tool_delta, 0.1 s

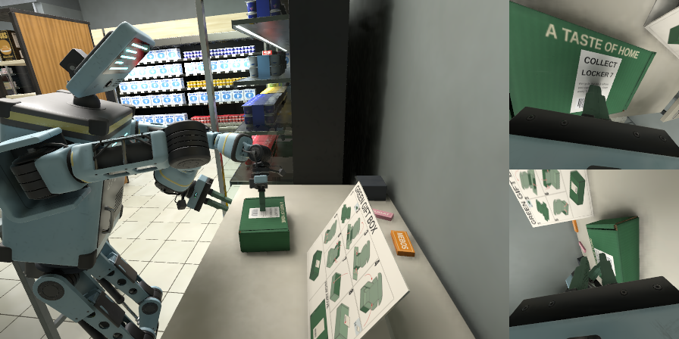R -127 435 841, 87 49 -3, -49 87 2, 20. L -7 509 932, -2 90 -43, -2 -43 -90, 0. Base. Camera 604, -3 35 94, 100 7 0

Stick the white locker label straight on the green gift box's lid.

R509498497500501500500 L500499502500500500500 B500500500
